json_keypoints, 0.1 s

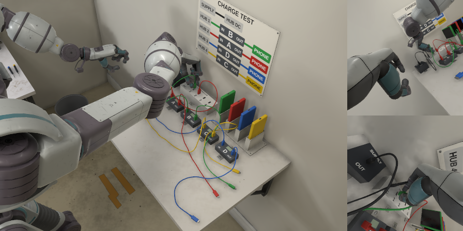R 847 167 885, -4 -52 -85, 100 4 -6, 3, tips 26 41 154, 26 71 155, 9 56 78. L 614 439 931, 56 -15 -82, -79 22 -58, 13, tips 24 -34 133, 26 -81 135, 9 -55 93. Base. Camera 73 -696 1882, 41 55 -73, 80 -60 0
{"right": {"points": [851.3, 229.9, 987.8, 835.8, 167.0, 886.2, 858.4, 167.8, 884.7], "thumb": [26.4, 40.7, 153.6], "index": [25.6, 71.3, 154.9], "middle": [8.9, 56.2, 78.3]}, "left": {"points": [547.0, 457.2, 1029.3, 600.4, 442.4, 921.6, 626.7, 435.0, 940.8], "thumb": [24.3, -34.2, 133.5], "index": [25.8, -81.4, 135.2], "middle": [8.9, -54.7, 92.9]}, "base": [0.0, 0.0, 0.000]}

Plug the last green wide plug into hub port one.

{"right": {"points": [847.8, 229.8, 985.7, 833.7, 166.9, 884.0, 853.7, 167.7, 882.7], "thumb": [28.6, 59.2, 147.9], "index": [27.8, 53.1, 148.0], "middle": [8.9, 55.4, 78.9]}, "left": {"points": [546.9, 457.0, 1029.4, 600.3, 442.3, 921.6, 626.7, 434.8, 941.0], "thumb": [23.8, -34.2, 132.9], "index": [25.8, -81.4, 135.1], "middle": [8.9, -54.7, 92.5]}, "base": [0.0, 0.1, 0.000]}
